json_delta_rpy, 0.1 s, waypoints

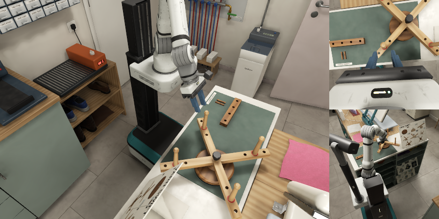R 471 -258 198, 42 4 -91, 12 -99 1, 39. Base. Camera 783 -826 820, -47 52 -71, 76 65 -2

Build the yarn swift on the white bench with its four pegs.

{"arm": {"position": {"x": -23.0, "y": -1.8, "z": 46.5}, "rotation": {"roll": 0.5, "pitch": 0.4, "yaw": 0.1}, "grip": 0.64}}
